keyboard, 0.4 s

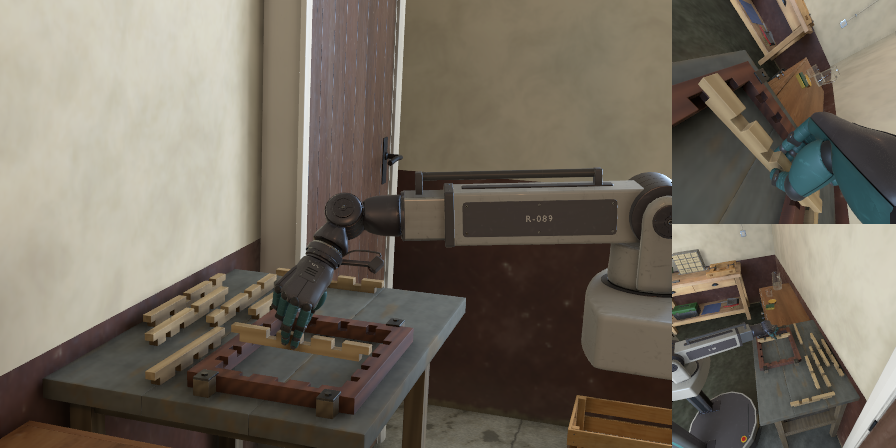R -55 550 1567, -30 95 10, -33 -1 -94, 13, tips 15 32 122, 24 60 122, 6 60 123, -8 28 64, -17 31 56. Base. Camera 614, 1 22 98, 100 -3 0

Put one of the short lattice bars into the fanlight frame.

> a2 f11 w1 i1 q1 l1 x13
